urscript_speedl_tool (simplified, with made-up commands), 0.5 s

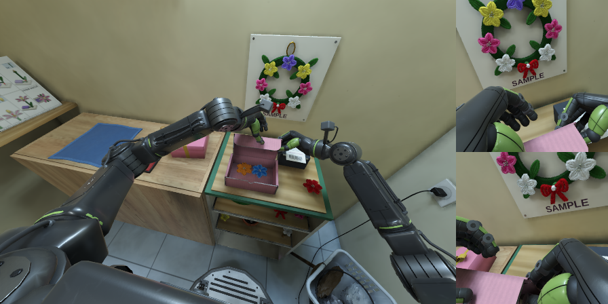R 172 397 427, -86 50 10, 12 1 99, 1, tips 14 32 124, 20 48 125, 3 49 124, -12 50 120, -28 49 110. L 123 337 422, 52 85 3, -24 18 -95, 45, tips 14 -17 124, 21 -77 125, 4 -77 125, -13 -77 122, -28 -79 109. Base. Camera 1345, 0 71 70, 100 0 0

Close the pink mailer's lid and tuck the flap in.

right: speedl(in_tool([0.000, 0.000, 0.000, 0.00, 0.00, 0.00]), a=5)
right: rq_move(255)
right: set_thumb([0.003, 0.000, 0.000])
right: set_index([0.000, 0.000, 0.000])
right: set_middle([0.000, -0.002, 0.000])
right: set_ring([0.000, 0.000, 0.000])
right: set_little([0.000, 0.000, 0.000])
left: speedl(in_tool([-0.021, -0.007, 0.037, -0.67, 0.01, -0.39]), a=5)
left: rq_move(120)
left: set_thumb([0.002, -0.001, 0.000])
left: set_index([0.000, 0.000, 0.000])
left: set_middle([0.000, 0.000, 0.000])
left: set_ring([0.000, 0.000, 0.000])
left: set_little([0.000, 0.000, 0.000])
set_base([0.000, 0.000, 0.000])
